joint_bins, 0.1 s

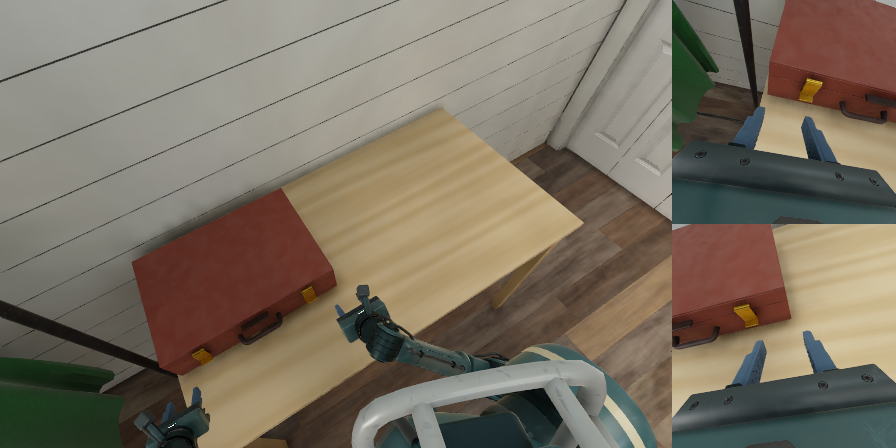R joints 10 9 -43 124 -18 -89 40, 437 -63 145, 74 1 -68, 2 -100 0, 52. L joints 38 91 -72 127 14 -38 80, 430 383 145, 74 2 -67, 3 -100 0, 52. Torso joints 460. Base. Camera 144 47 1006, 51 -19 -84, -48 -87 -9

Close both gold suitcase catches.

125 132 129 134 126 130 129 142 127 134 126 131 118 132 137 141 128 128 128 128
